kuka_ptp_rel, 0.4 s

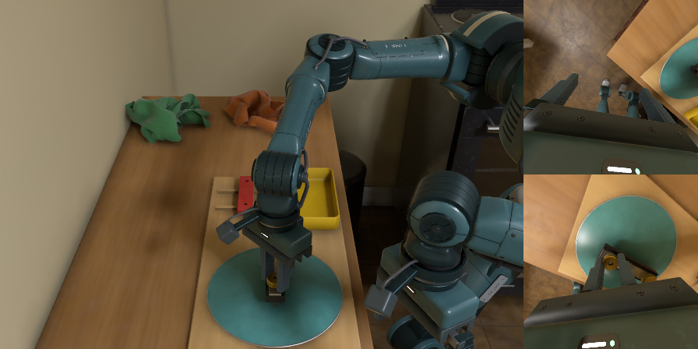R joints 95 17 -104 67 -81 80 -147, 563 -93 88, 1 0 -100, 28 -96 0, 25. L joints 98 36 -89 86 -84 97 -129, 514 174 193, 0 0 -100, 0 -100 0, 110. Torso joints 349. Base. Camera 874 495 752, -36 -74 -57, -90 44 -1

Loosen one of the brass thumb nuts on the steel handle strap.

R: PTP_REL {A1 0.05, A2 -0.18, A3 -0.09, A4 -0.11, A5 0.09, A6 0.06, A7 1.55}
R: GRIP(35.1)
